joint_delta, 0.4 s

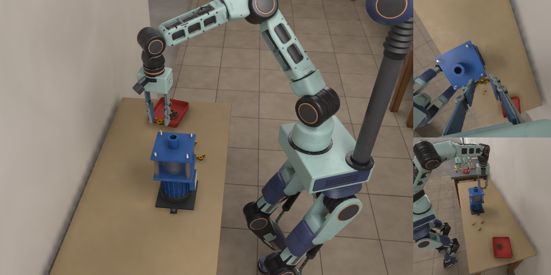R joints 60 40 70 87 -38 80 -47, 522 -138 320, -1 -1 -100, 86 -51 0, 40. Torso joints 357. Base. Camera 649 969 1212, -19 -72 -66, -97 25 0

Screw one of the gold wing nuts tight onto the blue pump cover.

R498512483531487461511489 B500500500
